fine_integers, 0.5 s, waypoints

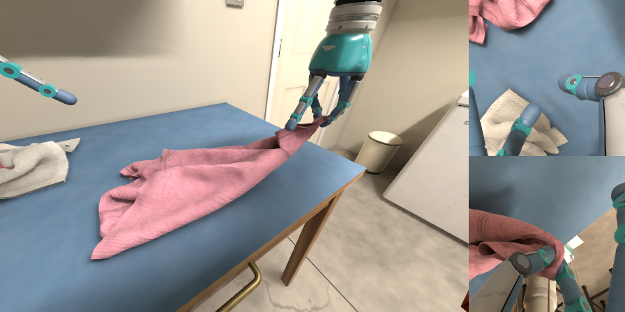R 330 -324 138, 1 0 -100, -100 -7 -1, 0, tips 0 1 123, 75 0 122, 0 10 126, -83 0 119. L 425 137 186, 0 0 -100, -99 -15 0, 26, tips 0 23 121, 92 0 112, 0 -17 120, -92 0 112. Base. Head -29 34. Camera 154 -42 246, 72 -39 -57, -48 -88 0
33037,-32361,13793,-22964,21325,-127,0,0,81,12283,7507,0,12219,0,1031,12620,-8289,0,11890,42483,13676,18597,-23813,20474,63,2650,0,2303,12143,9172,0,11244,0,-1687,12033,-9174,0,11243,0,0,0,-4987,6010

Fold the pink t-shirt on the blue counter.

33016,-32367,13797,-22961,21330,-116,0,0,2764,9960,7498,0,12226,0,-3204,8562,-8489,0,11721,43332,5009,13306,-20870,23557,79,3801,0,2537,12327,9426,0,11000,0,-2602,12279,-9428,0,10998,0,0,0,-4981,6003
